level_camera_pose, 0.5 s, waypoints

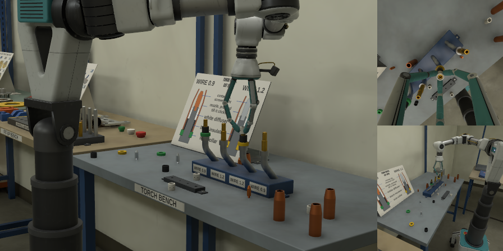R 160 308 1769, -2 100 -2, -64 -3 -77, 14, tips 0 -14 199, 12 7 199, -12 6 199. Base. Camera 482, 0 17 99, 100 -1 0
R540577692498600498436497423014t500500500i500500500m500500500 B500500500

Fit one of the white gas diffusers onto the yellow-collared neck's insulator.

R540578692498600498436497423020t500497500i503502500m497502500
